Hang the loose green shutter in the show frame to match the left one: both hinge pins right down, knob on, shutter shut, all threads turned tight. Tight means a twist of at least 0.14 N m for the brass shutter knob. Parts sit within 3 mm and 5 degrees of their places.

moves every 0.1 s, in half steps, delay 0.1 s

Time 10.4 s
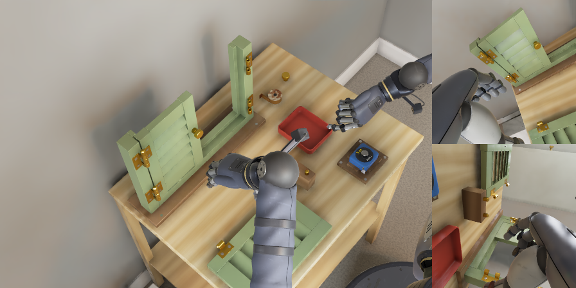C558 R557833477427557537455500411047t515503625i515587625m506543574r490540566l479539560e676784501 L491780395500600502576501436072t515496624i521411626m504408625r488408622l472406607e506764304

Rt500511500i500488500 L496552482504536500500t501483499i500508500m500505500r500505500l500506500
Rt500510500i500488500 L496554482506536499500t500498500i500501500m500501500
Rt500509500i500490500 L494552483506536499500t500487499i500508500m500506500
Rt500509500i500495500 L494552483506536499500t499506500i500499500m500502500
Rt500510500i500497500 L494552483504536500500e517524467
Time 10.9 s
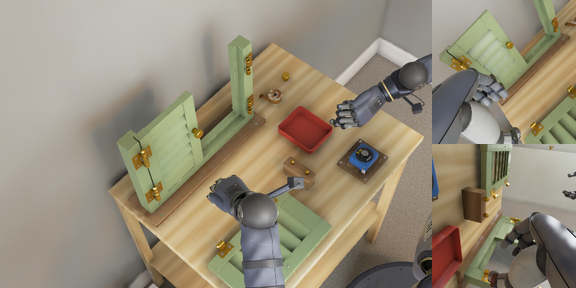C558 R557833477427557537455500411022t515519625i515568625m506543574r490540566l479539560e676784501 L490794390502600507550505413051t516484624i521419626m504416625r488417622l473416609e509777291

Rt500507499i501490498m500500499r500500499l500501499 L496552482504536500500
Rt500502500i500499500m500501500 L496552482506536499500
Rt500507498i500494498m500500499 L493554481506538499500
R498500501t500501500i499504501m500500501 L493552481504538500500
Rr500500501l500500501 L494552483504536500500
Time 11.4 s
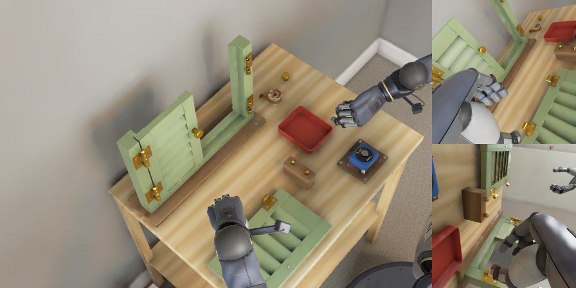C558 R557833477427557537455500411010t515528624i516562625m506544574r490540566l479540559e676784501 L488809386506599511517509402055t515488624i521418626m504417625r488417622l472415609e513784284

L494552483504536500500
Ri500502500 L496552482504536500500
L496554482504538500500
L494554483504538500500
L495552485506536499500
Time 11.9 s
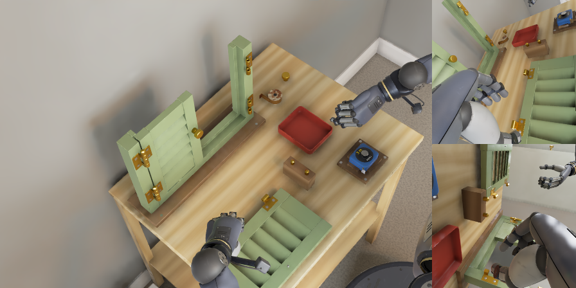C558 R557833477427557537455500411010t515529624i515564625m506543575r490540567l478539560e676784501 L487824381510599512482514403055t515488624i521418626m504417625r488417622l472415609e513791284

L495552485504536500500
L494552483505536502500e490518521
L495552485504536500500e491518522
L495550485504534500500e490520525
L496550487503530501500
